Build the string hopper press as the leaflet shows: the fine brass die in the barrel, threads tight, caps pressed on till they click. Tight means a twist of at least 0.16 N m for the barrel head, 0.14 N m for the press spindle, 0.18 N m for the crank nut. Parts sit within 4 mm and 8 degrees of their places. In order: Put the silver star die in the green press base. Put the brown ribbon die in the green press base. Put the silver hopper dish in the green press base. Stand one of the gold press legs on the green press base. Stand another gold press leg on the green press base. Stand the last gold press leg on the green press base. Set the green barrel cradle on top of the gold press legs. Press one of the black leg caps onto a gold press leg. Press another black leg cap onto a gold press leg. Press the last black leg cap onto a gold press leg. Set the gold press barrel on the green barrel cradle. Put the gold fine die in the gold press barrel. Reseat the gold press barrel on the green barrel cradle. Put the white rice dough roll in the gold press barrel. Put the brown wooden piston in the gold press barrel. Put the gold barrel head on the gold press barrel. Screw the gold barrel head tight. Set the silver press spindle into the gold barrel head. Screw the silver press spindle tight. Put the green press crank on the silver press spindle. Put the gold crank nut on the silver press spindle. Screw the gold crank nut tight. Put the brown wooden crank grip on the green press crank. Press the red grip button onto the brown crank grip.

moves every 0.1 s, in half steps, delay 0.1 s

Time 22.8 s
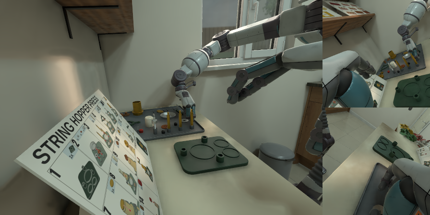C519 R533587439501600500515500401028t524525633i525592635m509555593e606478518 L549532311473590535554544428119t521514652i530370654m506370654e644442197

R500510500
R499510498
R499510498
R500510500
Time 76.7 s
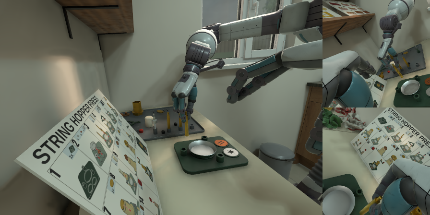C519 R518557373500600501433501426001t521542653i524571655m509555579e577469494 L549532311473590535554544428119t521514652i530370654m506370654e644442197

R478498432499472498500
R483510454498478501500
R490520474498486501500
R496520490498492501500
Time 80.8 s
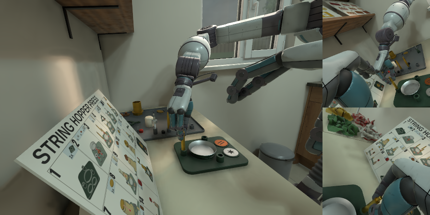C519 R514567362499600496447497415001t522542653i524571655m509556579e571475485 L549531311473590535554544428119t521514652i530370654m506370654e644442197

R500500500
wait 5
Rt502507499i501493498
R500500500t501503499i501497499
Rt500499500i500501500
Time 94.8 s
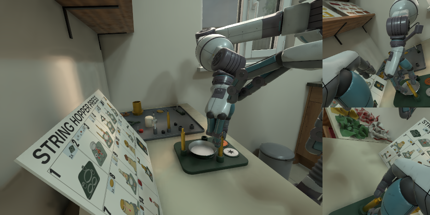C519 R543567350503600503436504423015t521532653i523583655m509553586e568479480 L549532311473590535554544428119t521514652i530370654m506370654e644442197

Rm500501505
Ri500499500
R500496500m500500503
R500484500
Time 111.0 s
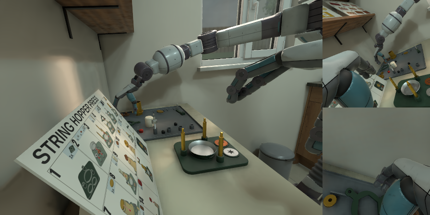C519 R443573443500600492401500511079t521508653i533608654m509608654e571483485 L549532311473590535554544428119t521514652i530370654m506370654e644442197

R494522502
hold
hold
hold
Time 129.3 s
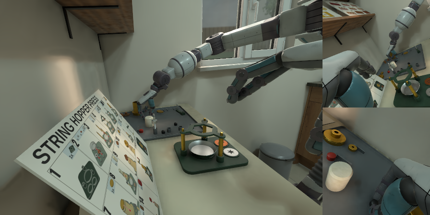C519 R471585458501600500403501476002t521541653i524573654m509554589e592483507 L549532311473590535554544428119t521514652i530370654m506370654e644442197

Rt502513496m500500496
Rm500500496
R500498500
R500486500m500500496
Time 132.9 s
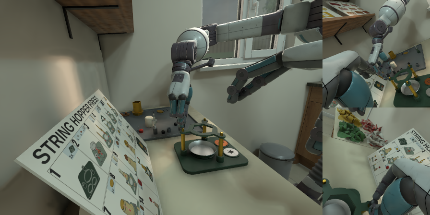C519 R514555362500600500458501409003t522541653i524574655m509556579e571472486 L549531311473590535554544429119t521514652i530370654m506370654e644442197

R502502499
R499502498
R500506500
R500510500
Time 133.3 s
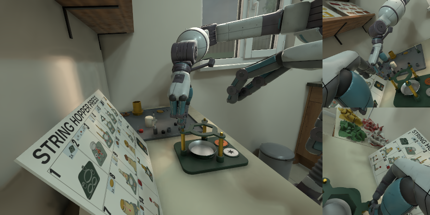C519 R515556362500600502459502409003t522541653i524574655m509556579e570472485 L549532311473590535554544429119t521514652i530370654m506370654e644442197

R500510500
R500510500
R500510500
R500510500
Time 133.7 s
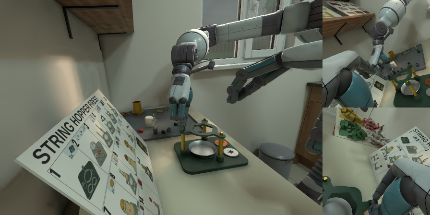C519 R515558362500600502459502409003t522541653i524574655m509556579e570473485 L549531311473590535554544428119t521514652i530370654m506370654e644442197

hold
hold
Rt502516495i502485495
R500506500t503525491i504476491
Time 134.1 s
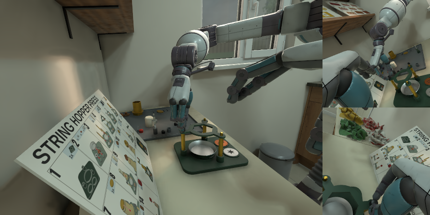C519 R515558362500600502459502409003t522541653i524574655m509556579e570474485 L549531311473590535554544428119t521514652i530370654m506370654e644442197

R500510500t504527490i505475490
R500512500i505473489
R500514500t504527490
R500518500
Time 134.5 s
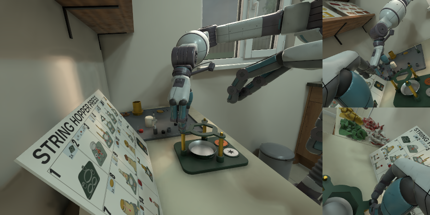C519 R515559362500600501459501409001t520543652i529573655m509556579e570474485 L550531311473590535554544428119t521514652i530370654m506370654e644442197

R501520502
R500524503
R500524503t508526490
hold
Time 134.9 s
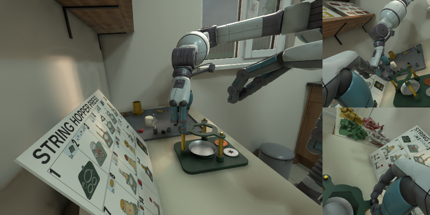C519 R515560362500600501459501409000t517544652i530572655m509556579e570475485 L550532311473590535554544428119t521514652i530370654m506370654e644442197

R498518501t507524491
hold
hold
R498510501t504512497i498486495
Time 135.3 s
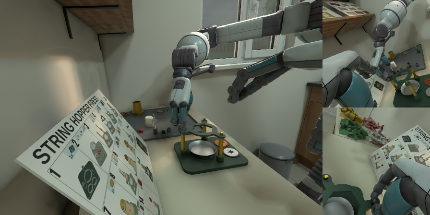C519 R515560361500600501459501409000t516545651i530572655m509556579e570475485 L550531311473590535554544428119t521514652i530370654m506370654e644442197

R500502500500502500500t501500500i500500501
R500502500t501499500i501500500
R500500500i501500500
R500488500t501500500i500500499e500486500
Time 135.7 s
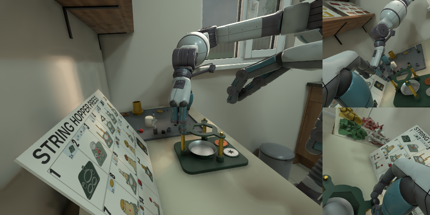C519 R515560361500600501458501409002t516542652i530574655m509556579e570475485 L549532311473590535554544429119t521514652i530370654m506370654e644442197

R501474504500502500500t501500500i500501500e502480506
R499462520500508500500t501496500i500504499m500500501e514476519
R500462543500514500500t503492501i497508500m500499506e526480536
R497464569500520500500t503492501i495507500m500500507e542480554
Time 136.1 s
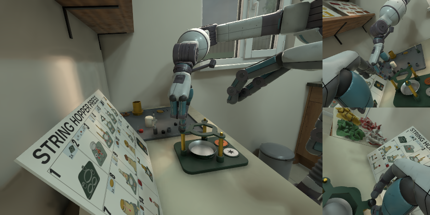C519 R514553365499600501453501412008t517539652i529578655m509556580e573471489 L549531310473589535554545429119t521514652i530370654m506370654e644442197

R501482589499524498500t503495501m500500507e553490563
R498494600500528500500i496501500m499500507e562496568
R499512605500528500500m499499506e564504564
R499530605502528499500t501499500m500499505e563512559
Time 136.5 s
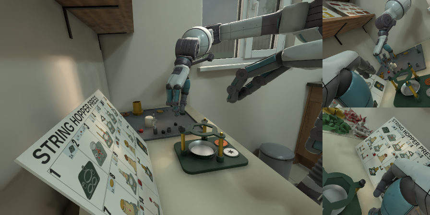C519 R514551385500600501437500422014t520534653i524583655m508555590e585470503 L549531311473589535554545429119t521514652i530370654m506370654e644442197

R497538603500528500500m500500502e562516555
R498544600500528500500m500500502e561520548
R499552599500528500500e557518543
R498552595500528500500e553520536
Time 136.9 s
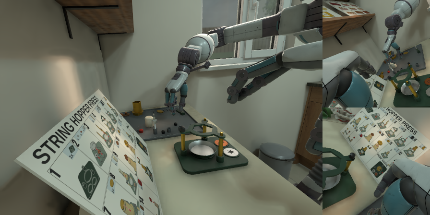C519 R514560407500600500423500437015t521533653i523583655m508555593e598473513 L549531311473589535554545429119t521514652i530370654m506370654e644442197

R498556592502528499500e549524532
R497548585500526500500e545518527
R501548577500522500500
R499544565501520502500
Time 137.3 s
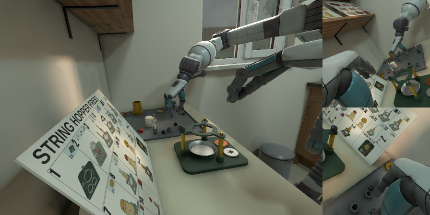C519 R514571424501600500412501452015t521533653i523583655m508555593e608478519 L549532311473590535554544429119t521514652i530370654m506370654e644442197

R498536552501516502500
R499536533500512500500
R500534518500508500500
R500520506
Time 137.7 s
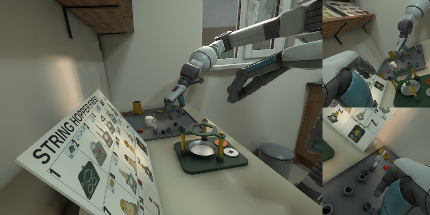C519 R513578432501600500408500460015t521533653i523583655m508555593e611481521 L549531311473590535554544429119t521514652i530370654m506370654e644442197

hold
R500500500
hold
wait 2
R499502498
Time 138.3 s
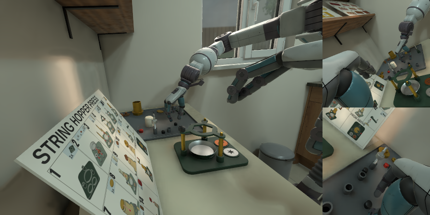C519 R514579433500600500408500461015t521533653i523583655m508555593e611481521 L549531311473590535554544428119t521514652i530370654m506370654e644442197

R502504496
R502506493
R502506493502500499500
R502506496
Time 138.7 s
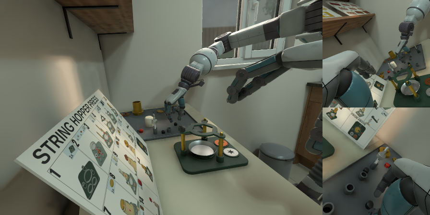C519 R514580432501600500408501461015t521533653i523583655m508555593e610482520 L549531311473590535554544428119t521514652i530370654m506370654e644442197

R500508497
R502510499
R500510500
R500512500
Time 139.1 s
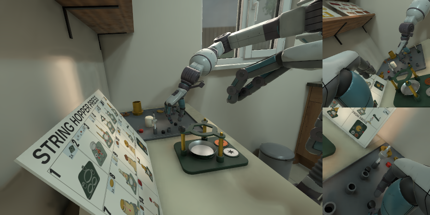C519 R514582431501600501408501461015t521533653i523583655m508555593e610483520 L549532311473590535554544428119t521514652i530370654m506370654e644442197

R500512500
R500512500
R500510500
R500510500
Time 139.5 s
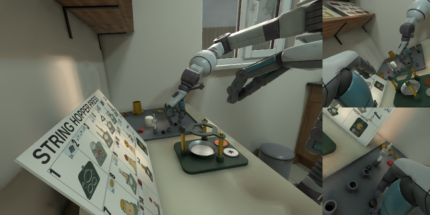C519 R514585431501600501408501461015t521533653i523583655m508555593e609484519 L549532311473590535554544428119t521514652i530370654m506370654e644442197

R500510500
R500500500i499501500
hold
hold
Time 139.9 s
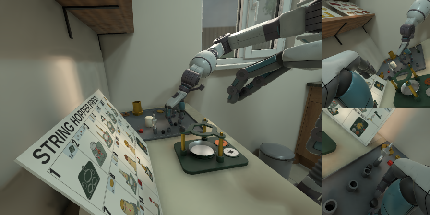C519 R514585431501600501408501461015t521533653i523583655m508555593e609484519 L549532311473590535554544428119t521514652i530370654m506370654e644442197

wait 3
R502498499i500499500
R502498499500500503500t501504500i501495500
R502498499i501494500
Rt500504500i500494500
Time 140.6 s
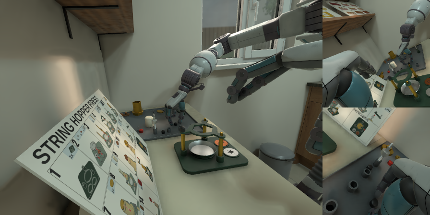C519 R514585431500600500408500461012t521535653i523580655m508555593e610484520 L549532311473590535554544428119t521514652i530370654m506370654e644442197

Rt500503500i500494500
Rt500503500i501494500
Rt500503500i501494500
Rt500499500i500498499
